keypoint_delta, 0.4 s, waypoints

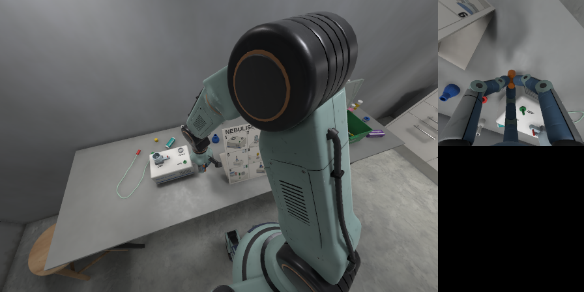R -72 617 312, 1 100 0, -92 1 -38, 8, tips 0 -11 147, 11 7 146, -10 6 147. Base. Camera 730, 0 82 57, 100 0 0

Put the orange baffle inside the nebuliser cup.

R465430474494500490506500511t500506497i493495496m509495495
